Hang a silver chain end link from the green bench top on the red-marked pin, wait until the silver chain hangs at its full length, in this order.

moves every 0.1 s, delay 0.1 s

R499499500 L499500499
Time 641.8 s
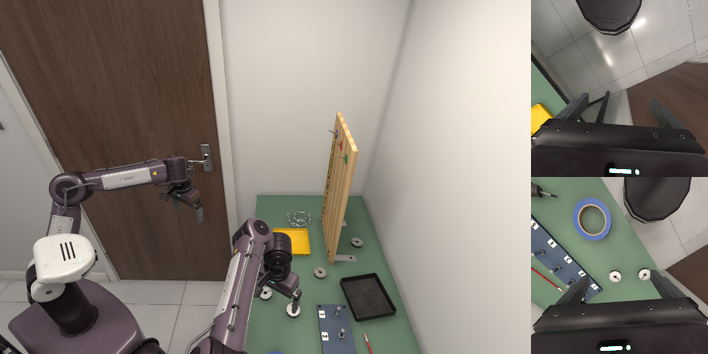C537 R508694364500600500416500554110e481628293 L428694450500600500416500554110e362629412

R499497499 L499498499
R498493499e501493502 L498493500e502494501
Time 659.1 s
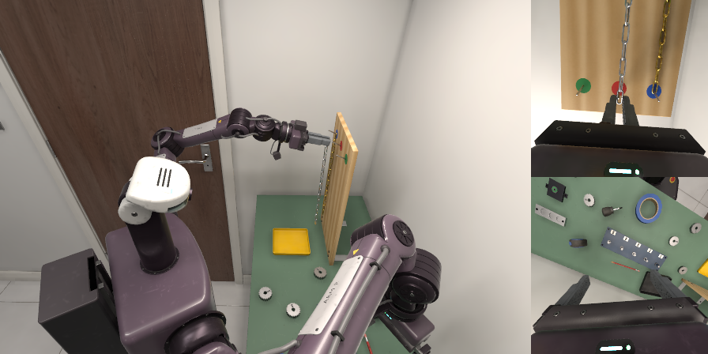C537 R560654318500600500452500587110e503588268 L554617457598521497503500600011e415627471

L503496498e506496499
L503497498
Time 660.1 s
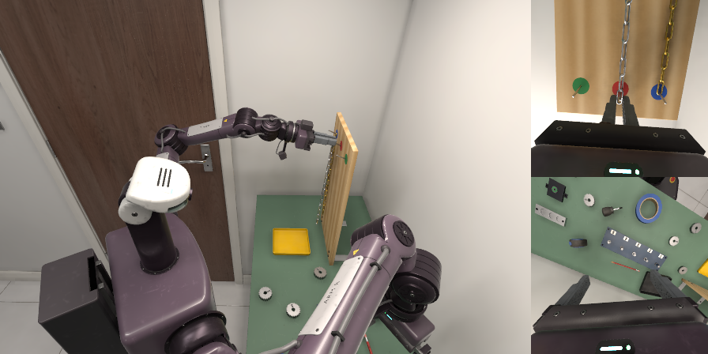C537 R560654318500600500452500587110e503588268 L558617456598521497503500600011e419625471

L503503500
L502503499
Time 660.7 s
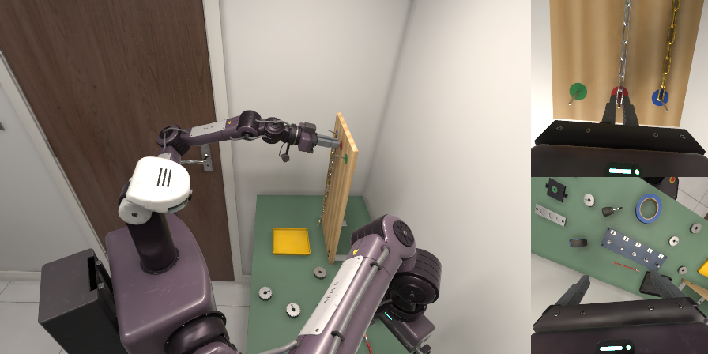C537 R560654318500600500452500587110e503588268 L561620456598521497503500600011e421625471

hold
hold
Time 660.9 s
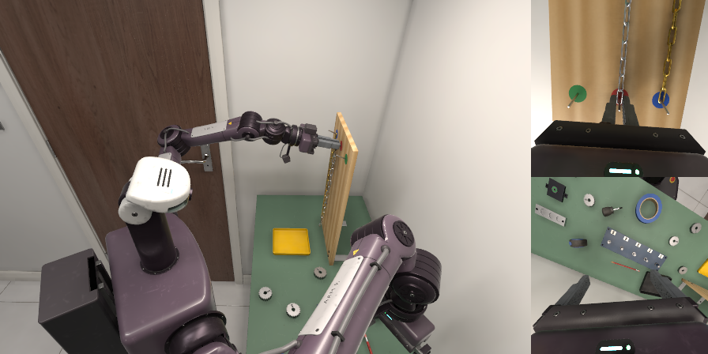C537 R560654318500600500452500587110e503588268 L561620456598521497503500600011e421625471

hold
hold
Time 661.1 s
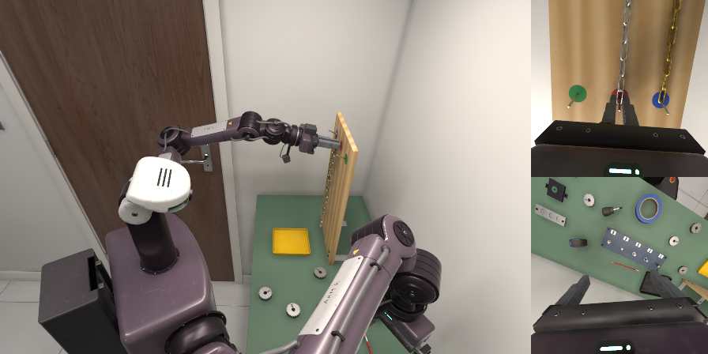C537 R560654318500600500452500587110e503588268 L561620456598521497503500600011e421625471

hold
hold
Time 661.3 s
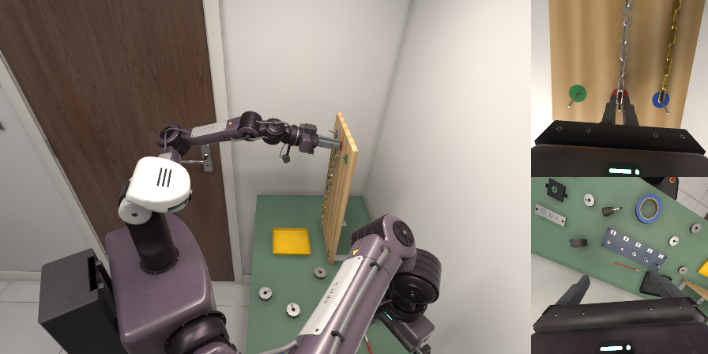C537 R560654318500600500452500587110e503588268 L561620456598521497503500600011e421625471

hold
hold
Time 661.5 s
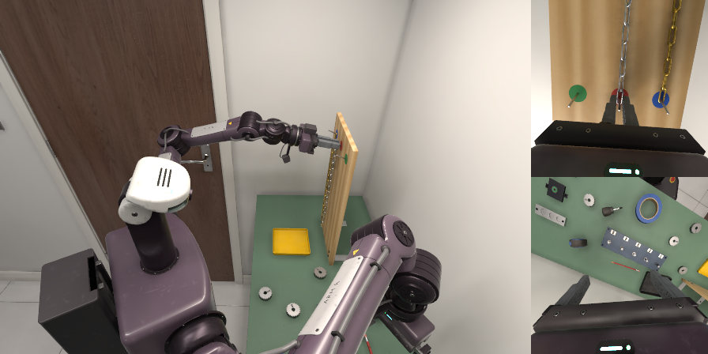C537 R560654318500600500452500587110e503588268 L561620456598521497503500600011e421625471

hold
hold
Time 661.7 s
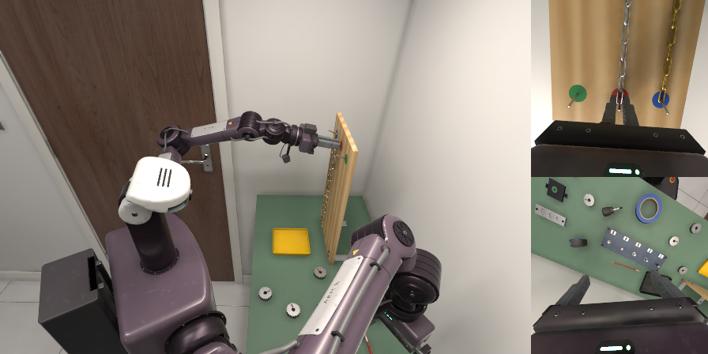C537 R560654318500600500452500587110e503588268 L561620456598521497503500600011e421625471

hold
hold
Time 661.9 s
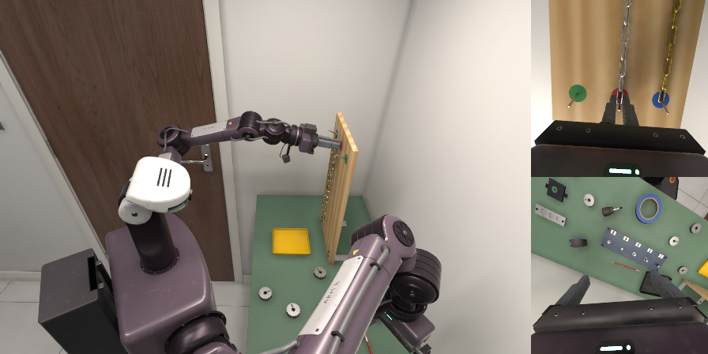C537 R560654318500600500452500587110e503588268 L561620456598521497503500600011e421625471

hold
hold
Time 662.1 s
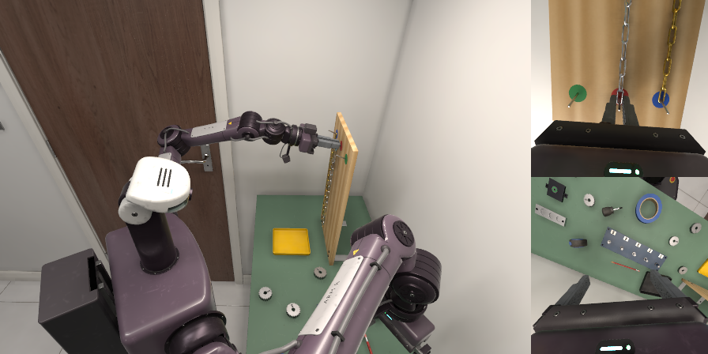C537 R560654318500600500452500587110e503588268 L561620456598521497503500600011e421625471

L499499499500500500522
hold
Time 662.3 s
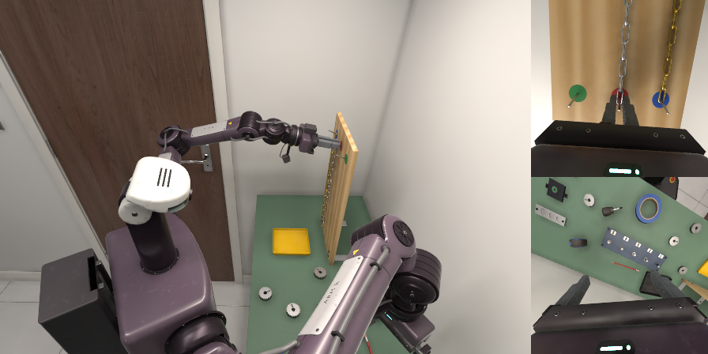C537 R560654318500600500452500587110e503588268 L561620456598521497503500600011e421625471

hold
hold
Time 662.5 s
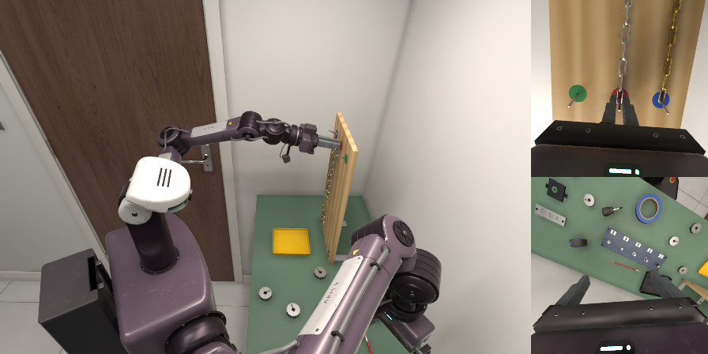C537 R560654318500600500452500587110e503588268 L561620456598521497503500600015e421625471

hold
hold
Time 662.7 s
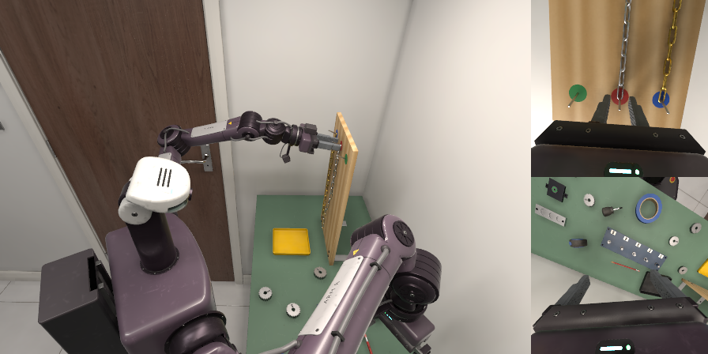C537 R560654318500600500452500587110e503588268 L561620456598521497503500600033e421625471

hold
L496499499
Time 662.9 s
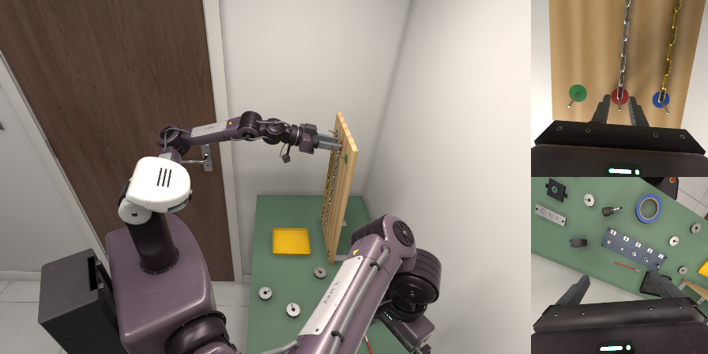C537 R560654318500600500452500587110e503588268 L561620456598521497503500600033e421625471

L492498499500500500511
L486497500
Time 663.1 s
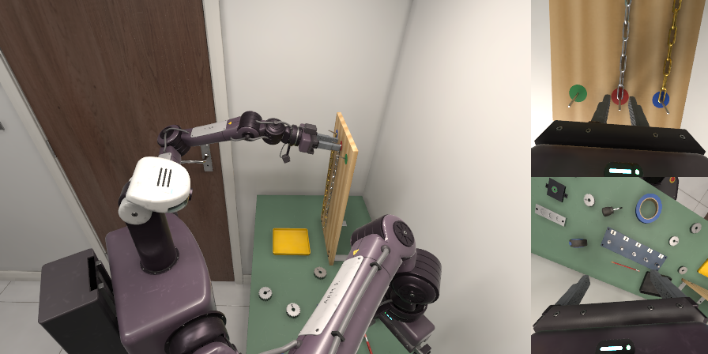C537 R560654318500600500452500587110e503588268 L561620456598521497503500600033e421625471

L481496500500500500533
L476495500
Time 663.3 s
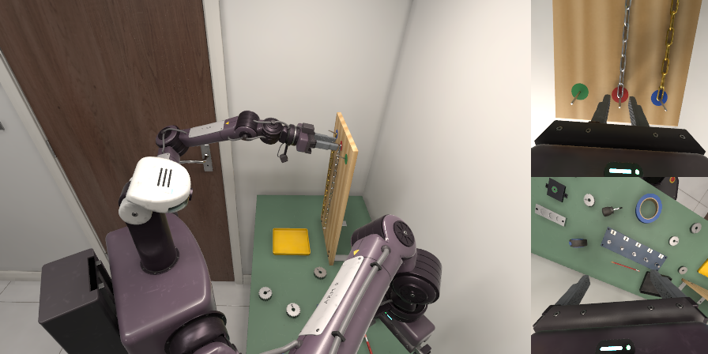C537 R560654318499600500452500587110e503588268 L558620456598521497503500600035e419626471

L473494500500500500538
L472495500
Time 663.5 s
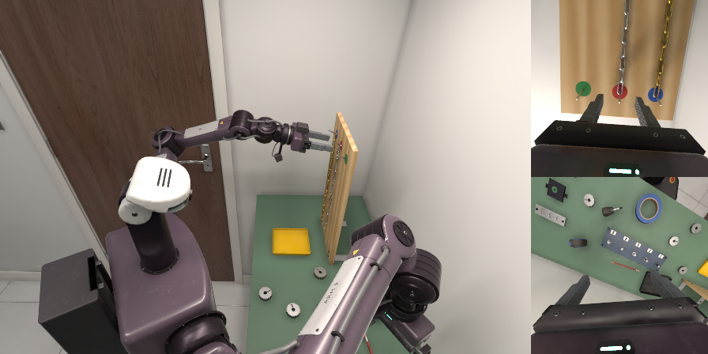C537 R560654318500600500452500587110e503588268 L553619456598521497503500600064e415627471

L474496500
L479495500
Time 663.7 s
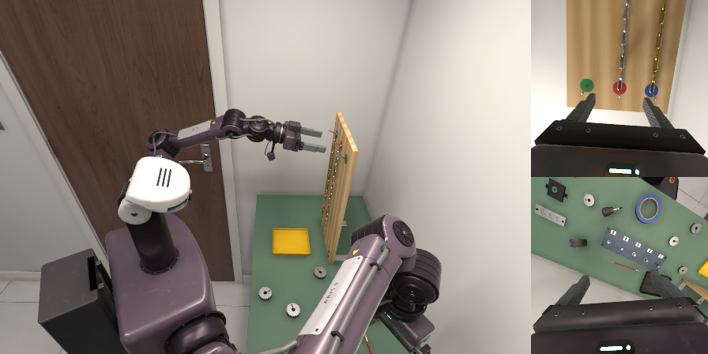C537 R560654318500600500452500587110e503588268 L547618456598521498503500600088e410630472

L485496499
L492498499
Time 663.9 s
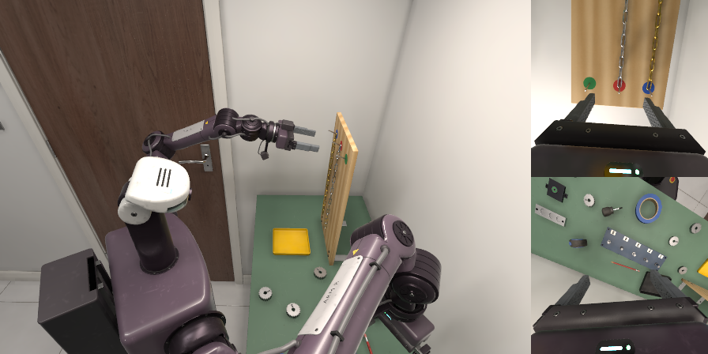C537 R560654318500600500452500587110e503588268 L542617456598521498502500600088e406631471

L497499499
hold
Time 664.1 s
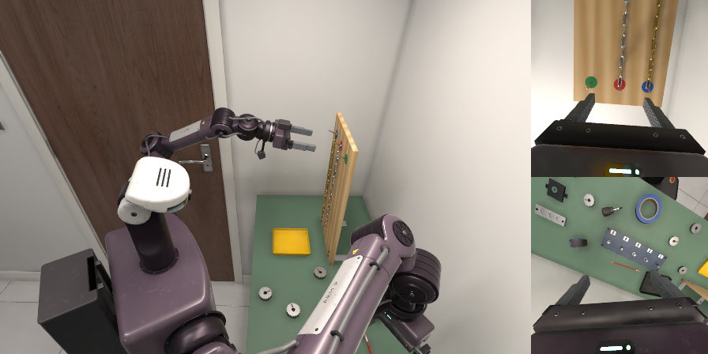C537 R560654318500600500452500587110e503588269 L540616456598521498503500600088e405632471

L499499499
hold
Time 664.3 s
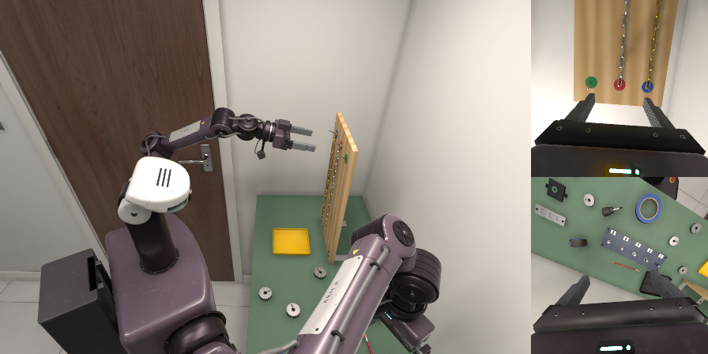C537 R560654318500600500452500587110e503588269 L540617456598521497503500600088e405632471

hold
hold
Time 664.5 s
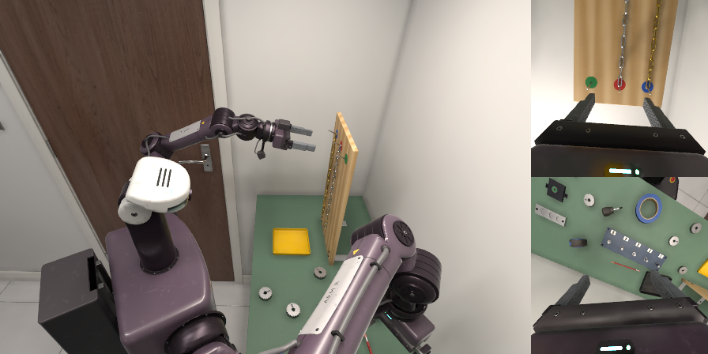C537 R560654318500600500452500587110e503588269 L540617456598521497503500600088e405632471

hold
hold
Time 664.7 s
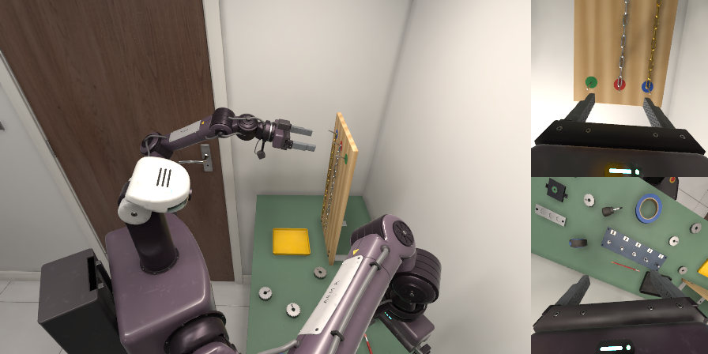C537 R560654318500600500452500587110e503588269 L540616456598521497503500600088e405632471

hold
hold
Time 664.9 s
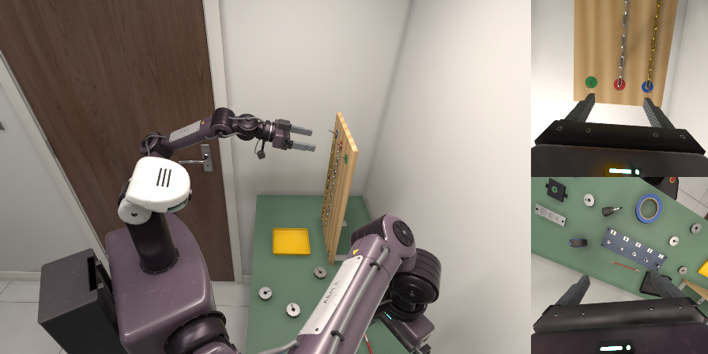C537 R560654318500600500452500587110e503588269 L540616456598521498503500600088e405632471

hold
hold
